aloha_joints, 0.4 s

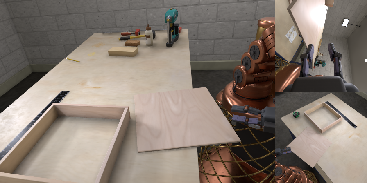R joints -64 14 -14 31 -24 27 54, 324 100 56, 37 -92 -13, 28 -2 96, 42. Torso joints 532. Camera 925 420 557, -44 -73 -52, -82 57 -10
[-1.112, 0.246, -0.239, 0.547, -0.425, 0.473, 0.938, 0.44, 0.532]

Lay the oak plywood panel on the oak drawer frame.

[-1.126, 0.254, -0.260, 0.547, -0.399, 0.471, 0.981, 0.44, 0.532]
